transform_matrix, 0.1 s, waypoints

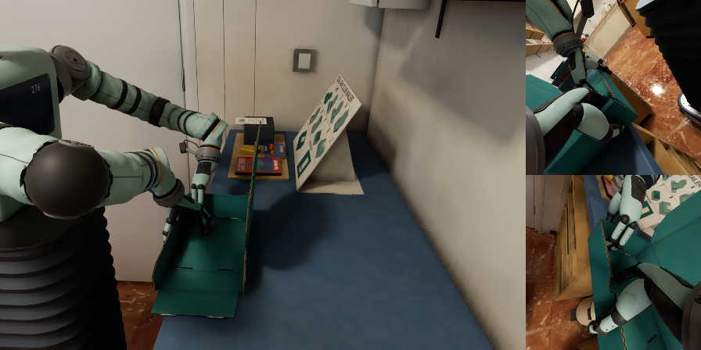R 398 -18 881, -10 -9 -99, 74 66 -13, 81, tips 13 -6 103, 18 89 104, 3 90 105. L 412 105 884, 0 -7 -100, 3 100 -7, 13, tips 13 -31 102, 18 -56 105, 4 -57 105. Base. Camera 578 -764 1382, -1 91 -42, 100 2 2
right matrix: -0.666 0.739 -0.098 0.398 0.746 0.661 -0.087 -0.018 0.001 -0.131 -0.991 0.881; gripper: 0.081; thumb: 0.013 -0.006 0.103; index: 0.018 0.089 0.104; middle: 0.003 0.090 0.105
left matrix: -0.999 0.032 -0.004 0.412 0.032 0.997 -0.072 0.105 0.002 -0.073 -0.997 0.884; gripper: 0.013; thumb: 0.013 -0.031 0.102; index: 0.018 -0.056 0.105; middle: 0.004 -0.057 0.105
base: 0.000 0.000 0.000

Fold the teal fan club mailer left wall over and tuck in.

right matrix: -0.654 0.743 -0.143 0.398 0.757 0.644 -0.110 -0.022 0.011 -0.180 -0.984 0.871; gripper: 0.080; thumb: 0.013 -0.005 0.104; index: 0.018 0.090 0.104; middle: -0.001 0.085 0.107
left matrix: -1.000 0.030 -0.005 0.414 0.030 0.997 -0.075 0.106 0.002 -0.075 -0.997 0.884; gripper: 0.000; thumb: 0.017 -0.059 0.088; index: 0.016 -0.034 0.096; middle: 0.004 -0.043 0.100
